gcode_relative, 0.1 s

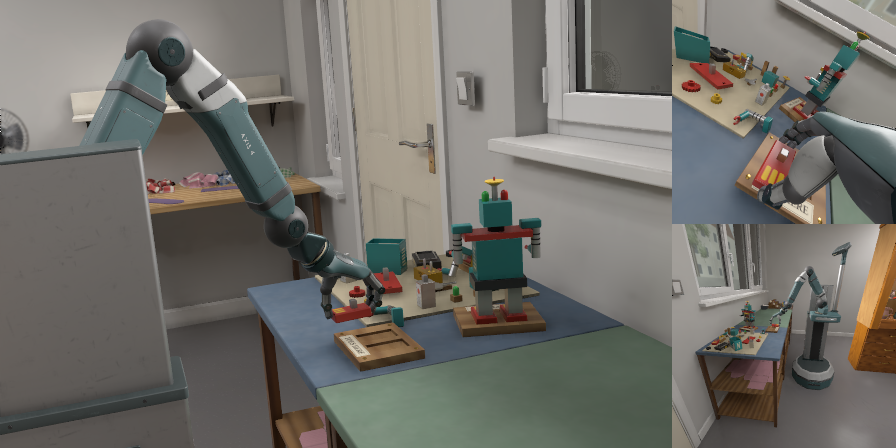R 241 -470 79, 26 -4 -96, 0 -100 4, 67, tips 15 6 124, 24 88 125, 7 88 125. Base. Camera -1099 -92 557, 94 -26 -22, -28 -96 -8

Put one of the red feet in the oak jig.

G91 G1 X0.0 Y0.0 Z0.0 A0.0 B0.0 C0.0 S52.4
M100 (base) -9.2 0.0 0.0
